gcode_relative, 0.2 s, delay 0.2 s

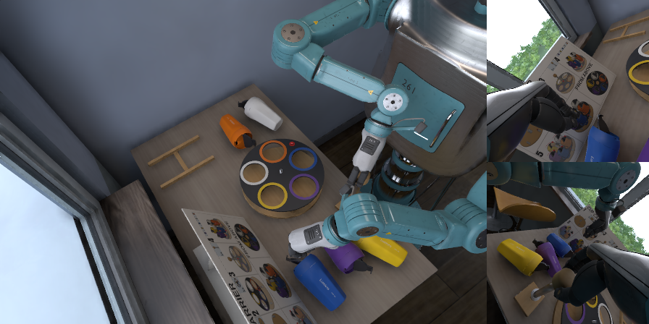R 329 38 208, 0 0 -100, 94 33 0, 33, tips 15 23 124, 22 70 125, 4 70 125. L 580 107 203, 0 0 -100, -91 42 0, 0, tips 14 -38 125, 21 -48 125, 4 -49 125. Base. Camera 768 298 1015, -21 -51 -83, -83 54 -12

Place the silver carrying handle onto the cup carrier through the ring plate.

T1 G91 G1 X0.0 Y0.0 Z0.0 A0.0 B0.0 C0.0 S18.0
T2 M100 (thumb) 0.2 -0.2 -1.0
